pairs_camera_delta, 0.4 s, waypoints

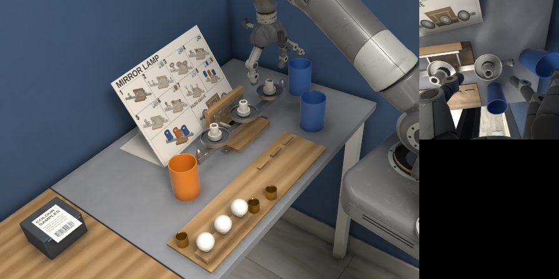R 192 -226 1510, 12 76 64, 75 -49 44, 100, tips 0 -68 176, 30 124 157, 0 55 178, -30 125 157. Base. Camera 948, -9 -78 -62

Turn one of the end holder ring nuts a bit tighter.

position x=+0 y=-1 z=+0 grip=-31 thumb thumb_x=+0 thumb_y=+14 thumb_z=+0 index index_x=+0 index_y=+0 index_z=+0 middle middle_x=+0 middle_y=-19 middle_z=+0 ring ring_x=+0 ring_y=+0 ring_z=+0 | base forward=+0 left=+0 turn_left=+0.0
